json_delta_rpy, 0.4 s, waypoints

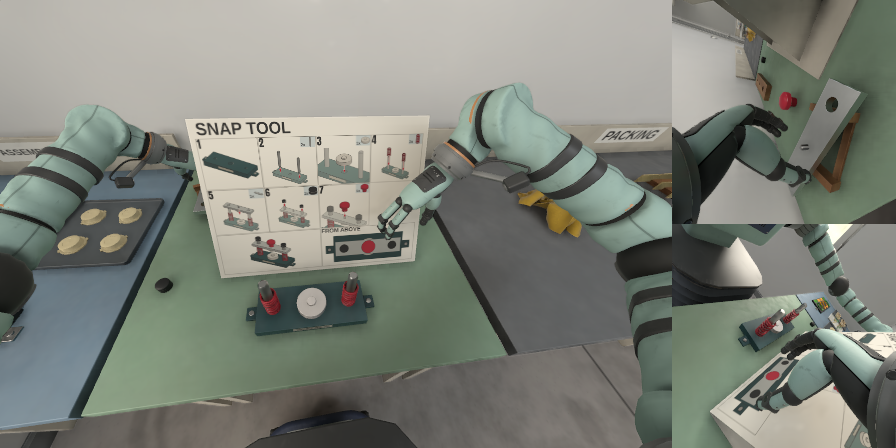R 463 -191 932, 0 0 -100, -24 97 0, 67, tips 12 -1 104, 18 79 106, 4 79 105. L 741 240 862, 46 1 -89, -3 100 -1, 62, tips 13 -2 105, 18 -76 106, 3 -77 105. Base. Camera 222 -14 1242, 64 -13 -76, -15 -99 4

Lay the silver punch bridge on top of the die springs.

{"right": {"position": {"x": -0.2, "y": 0.2, "z": 0.2}, "thumb": {"thumb_x": 0.1, "thumb_y": -0.1, "thumb_z": 0.0}, "index": {"index_x": 0.0, "index_y": 0.2, "index_z": 0.0}, "middle": {"middle_x": 0.0, "middle_y": 0.4, "middle_z": 0.0}}, "left": {"position": {"x": -2.9, "y": -0.2, "z": -33.5}, "thumb": {"thumb_x": -0.2, "thumb_y": 0.1, "thumb_z": 0.0}, "index": {"index_x": 0.0, "index_y": -0.2, "index_z": 0.0}, "middle": {"middle_x": 0.0, "middle_y": -0.2, "middle_z": 0.0}}, "base": {"forward": 0.2, "left": 0.2, "turn_left": 0.0}}
